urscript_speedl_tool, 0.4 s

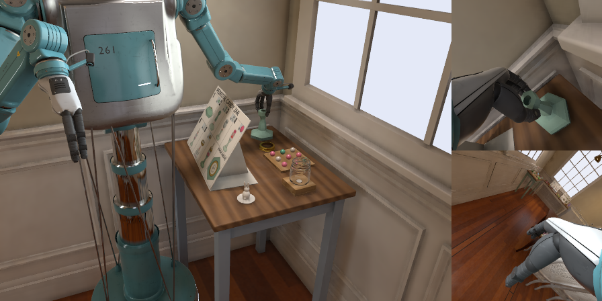R -311 347 706, 0 100 0, 46 0 -89, 96, tips 15 -12 123, 21 106 124, 4 106 125. L 185 644 1656, 0 100 0, 39 0 -92, 41, tips 16 -17 124, 21 -72 125, 4 -73 125. Base. Camera 1559, 0 46 89, 100 -1 0

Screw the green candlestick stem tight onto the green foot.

speedl(in_tool([0.000, 0.000, 0.000, 0.00, 0.00, 0.00]), a=5) # right
rq_move(0) # right
set_thumb([0.000, 0.000, 0.000]) # right
set_index([0.000, 0.000, 0.000]) # right
set_middle([0.000, 0.000, 0.000]) # right
speedl(in_tool([0.000, 0.004, 0.001, 0.00, -0.01, 2.02]), a=5) # left
rq_move(197) # left
set_thumb([0.003, -0.046, -0.009]) # left
set_index([-0.001, 0.024, -0.005]) # left
set_middle([0.000, 0.011, -0.004]) # left
set_base([0.000, 0.000, 0.000])
